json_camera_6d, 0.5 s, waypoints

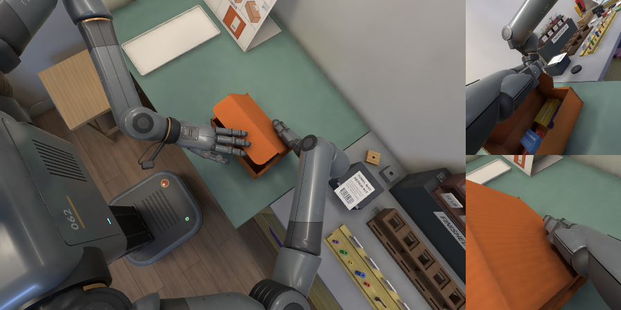R 117 -24 758, -72 27 64, 23 -77 59, 28, tips 57 103 74, 33 142 96, 6 153 101, -22 144 97. L -57 -12 671, 28 23 93, -96 2 28, 28, tips 58 -103 74, 33 -143 96, 6 -153 101, -22 -144 97. Base. Camera 1595, 6 -23 -97
{"right": {"position": [0.117, -0.024, 0.758], "rotation": [-0.650, -0.573, -0.499, 0.230, -0.774, 0.590], "gripper": 0.028, "thumb": [0.057, 0.103, 0.074], "index": [0.033, 0.142, 0.096], "middle": [0.006, 0.153, 0.101], "ring": [-0.022, 0.144, 0.097]}, "left": {"position": [-0.057, -0.012, 0.671], "rotation": [-0.042, 0.972, -0.229, -0.959, 0.024, 0.281], "gripper": 0.028, "thumb": [0.058, -0.103, 0.074], "index": [0.033, -0.143, 0.096], "middle": [0.006, -0.153, 0.101], "ring": [-0.022, -0.144, 0.097]}, "base": [0.000, 0.000, 0.000]}

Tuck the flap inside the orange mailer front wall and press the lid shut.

{"right": {"position": [0.116, -0.025, 0.756], "rotation": [-0.638, -0.581, -0.505, 0.223, -0.767, 0.601], "gripper": 0.028, "thumb": [0.058, 0.103, 0.074], "index": [0.034, 0.142, 0.096], "middle": [0.006, 0.153, 0.101], "ring": [-0.022, 0.144, 0.097]}, "left": {"position": [-0.055, 0.002, 0.694], "rotation": [0.048, 0.973, -0.224, -0.950, 0.114, 0.291], "gripper": 0.028, "thumb": [0.058, -0.103, 0.074], "index": [0.033, -0.143, 0.096], "middle": [0.006, -0.152, 0.102], "ring": [-0.022, -0.142, 0.100]}, "base": [0.000, 0.000, 0.000]}
